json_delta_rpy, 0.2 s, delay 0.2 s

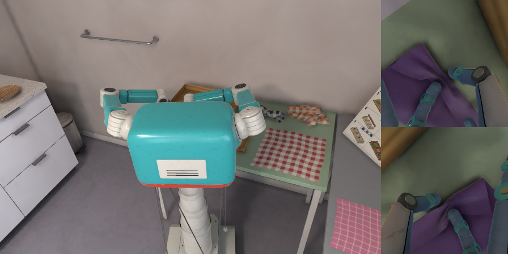R 479 -10 21, 35 -14 -93, -91 20 -37, 18, tips 0 -16 123, 90 0 114, 0 16 123, -96 0 109. L 534 156 23, 35 -13 -93, 92 -13 37, 18, tips 0 16 123, 95 0 109, 0 -16 123, -93 0 111. Base. Camera -897 -175 1095, 77 12 -62, 9 -99 -9

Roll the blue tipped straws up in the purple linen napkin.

{"right": {"position": {"x": 2.2, "y": 0.0, "z": -0.5}, "grip": 0.14}, "left": {"position": {"x": 1.5, "y": -0.8, "z": -1.5}}}
